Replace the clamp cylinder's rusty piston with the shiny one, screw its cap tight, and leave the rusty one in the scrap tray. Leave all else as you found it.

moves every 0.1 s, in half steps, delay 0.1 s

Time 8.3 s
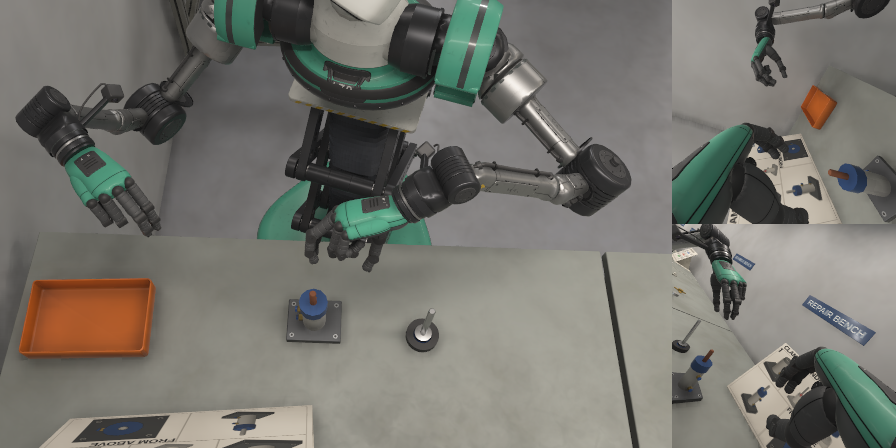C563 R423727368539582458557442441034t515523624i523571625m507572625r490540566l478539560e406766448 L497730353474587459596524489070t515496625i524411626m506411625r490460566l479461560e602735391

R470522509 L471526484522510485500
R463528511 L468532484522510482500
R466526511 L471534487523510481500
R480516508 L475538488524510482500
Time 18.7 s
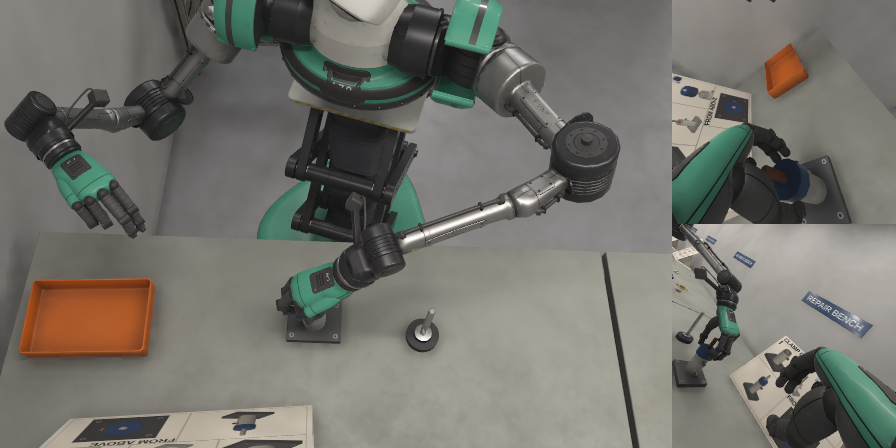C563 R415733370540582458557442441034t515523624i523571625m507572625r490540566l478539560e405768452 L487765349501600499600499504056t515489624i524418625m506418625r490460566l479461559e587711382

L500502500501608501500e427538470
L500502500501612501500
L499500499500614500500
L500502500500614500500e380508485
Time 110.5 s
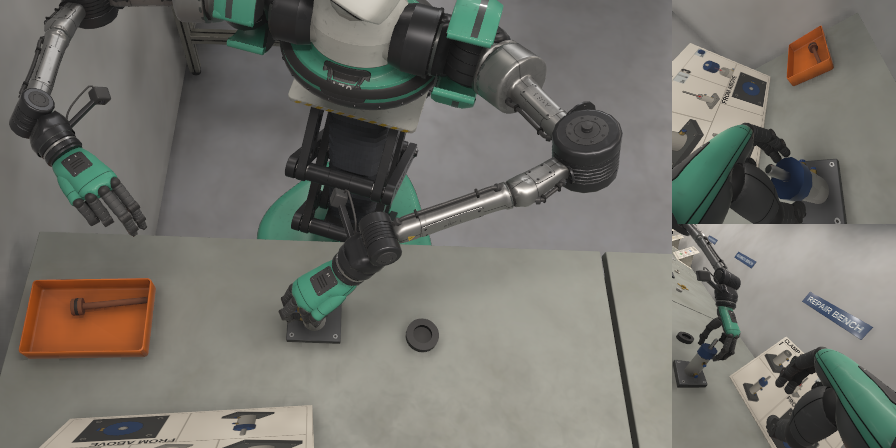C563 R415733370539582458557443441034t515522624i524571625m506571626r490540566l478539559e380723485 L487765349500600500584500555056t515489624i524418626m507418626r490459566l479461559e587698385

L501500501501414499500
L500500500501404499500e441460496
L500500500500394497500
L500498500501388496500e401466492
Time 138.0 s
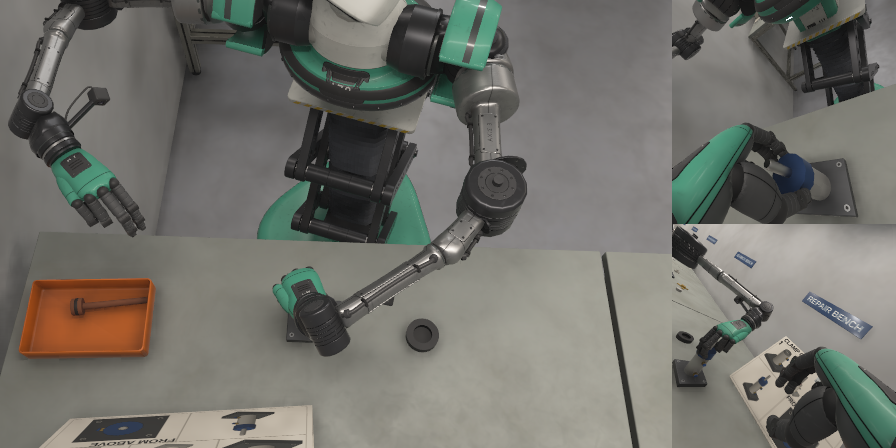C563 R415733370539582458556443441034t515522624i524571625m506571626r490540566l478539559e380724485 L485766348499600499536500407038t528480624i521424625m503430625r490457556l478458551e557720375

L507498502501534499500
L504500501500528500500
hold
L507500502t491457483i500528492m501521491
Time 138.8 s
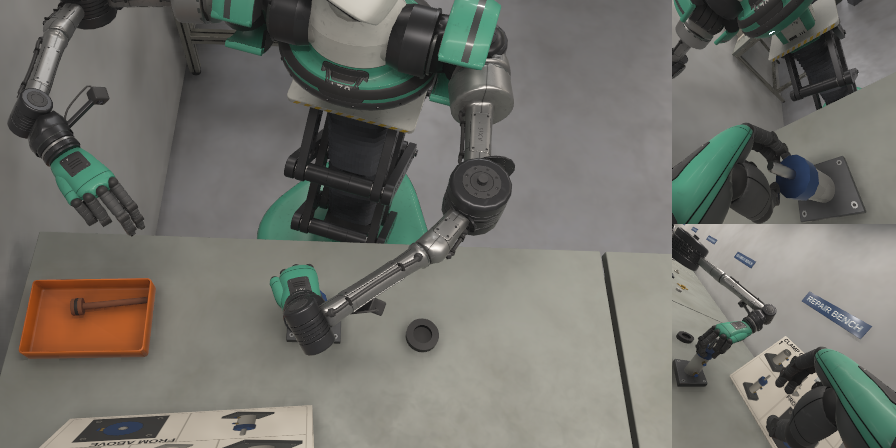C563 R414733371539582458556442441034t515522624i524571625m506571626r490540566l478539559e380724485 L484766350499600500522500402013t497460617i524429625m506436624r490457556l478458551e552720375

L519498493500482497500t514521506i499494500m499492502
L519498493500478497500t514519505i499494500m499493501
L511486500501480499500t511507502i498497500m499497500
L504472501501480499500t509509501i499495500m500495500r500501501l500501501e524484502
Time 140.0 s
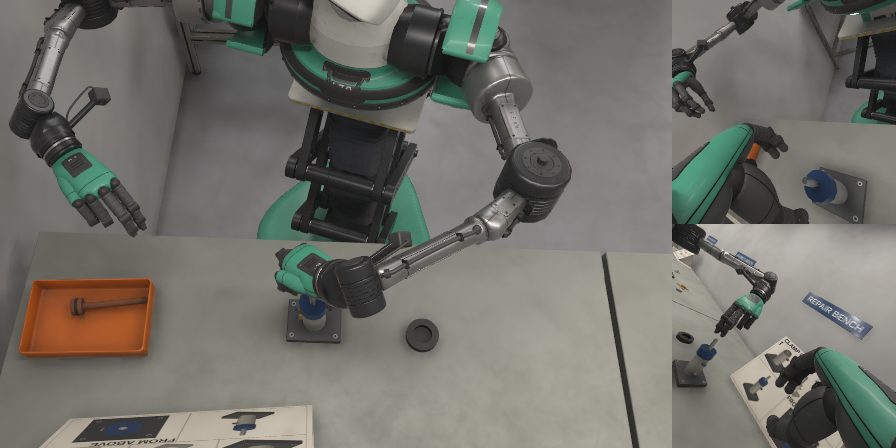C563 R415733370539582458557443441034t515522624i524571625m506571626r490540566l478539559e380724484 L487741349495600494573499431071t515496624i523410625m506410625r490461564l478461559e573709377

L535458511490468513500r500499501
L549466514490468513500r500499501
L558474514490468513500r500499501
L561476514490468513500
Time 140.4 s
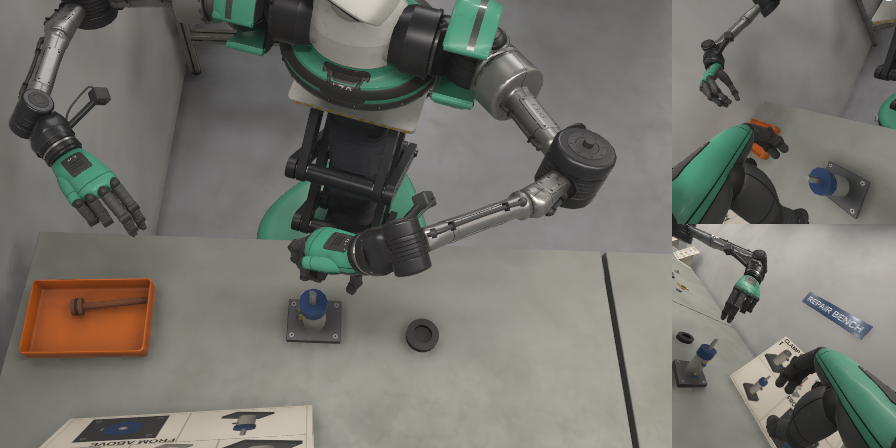C563 R415733370539582458557443441034t515522624i524571625m506571626r490540566l478539559e380724485 L496734351489598483587502450071t515496624i524411625m506410625r490460565l478460559e591708384

L562480515488470511500
L562480515488470511500
L562478515491468511500e574506562
L562478515491468511500
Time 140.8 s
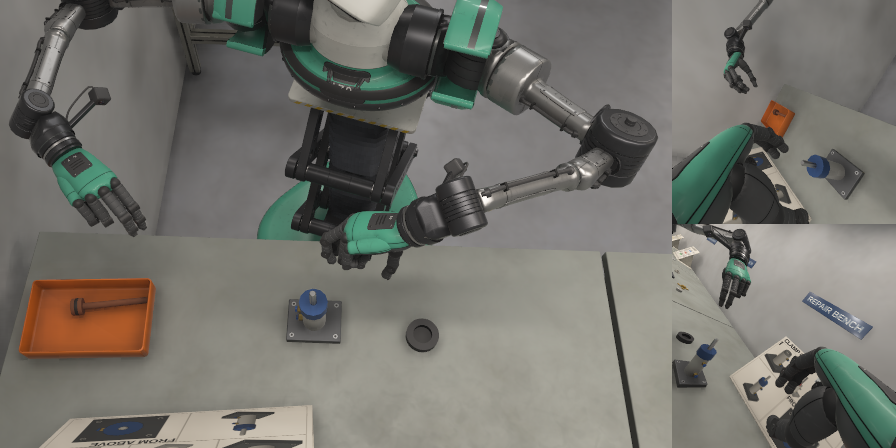C563 R415733370539582458557443441034t515522624i524571625m506571626r490540566l478539559e380723485 L509729353485595473596507471071t515496624i524411625m506410625r490460566l478460559e608710395

L562480515490468510500
L558482514490470510500
L548482512491476508500
L537488509493482507500
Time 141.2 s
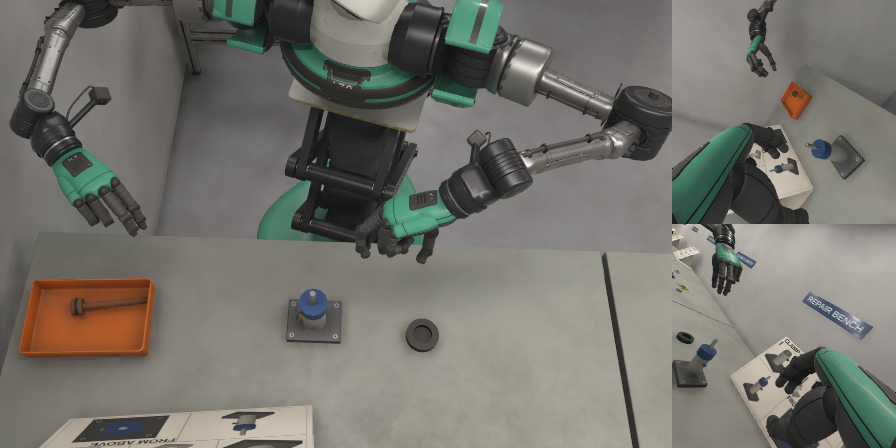C563 R415733370539582458557443441034t515522624i524571625m506571626r490540566l478539559e380723485 L521725356485591462599513491071t515496624i524411625m506410625r490460566l478460559e620713409

L521492505496488504500
hold
hold
hold
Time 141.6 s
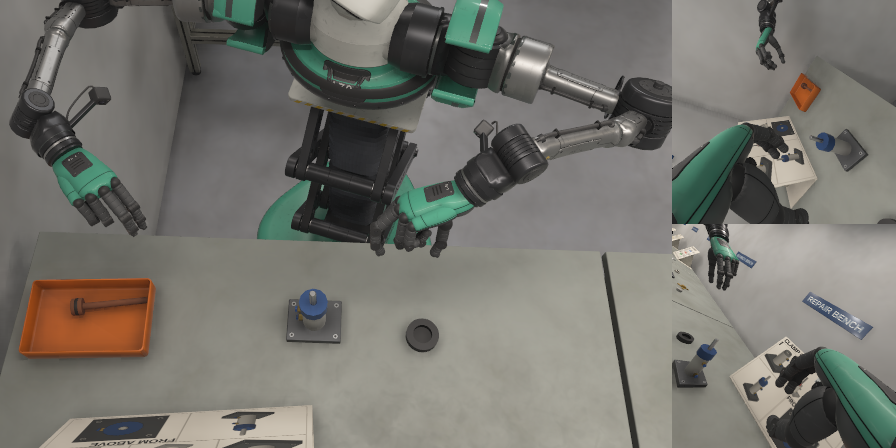C563 R415733370539582458557443441034t515522624i524571625m506571626r490540566l478539559e380723485 L524724356485590460599515496071t515496624i524411625m506410625r490460566l478460559e622714412

hold
hold
hold
hold
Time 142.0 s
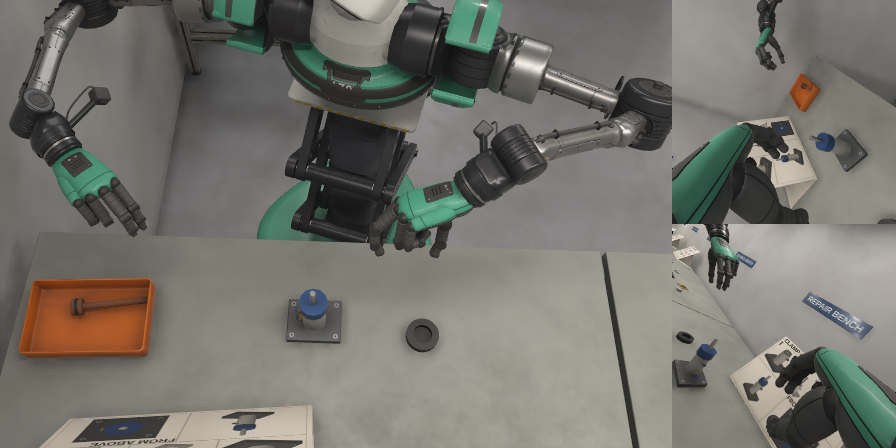C563 R415733370539582458557443441034t515522624i524571625m506571626r490540566l478539559e380723485 L524724356485590460599515496071t515496624i524411625m506410625r490460566l478460559e622714412

hold
hold
hold
hold
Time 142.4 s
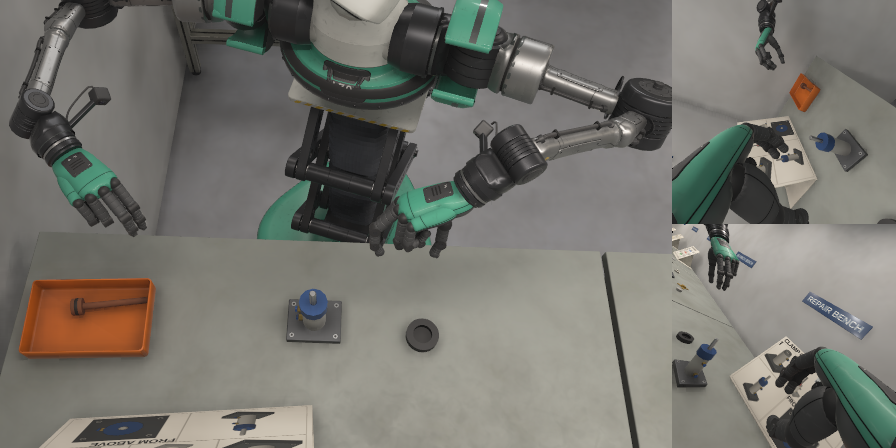C563 R415733370539582458557443441034t515522624i524571625m506571626r490540566l478539559e380723485 L524724356485590460599515496071t515496624i524411625m506410625r490460566l478460559e622714412

done
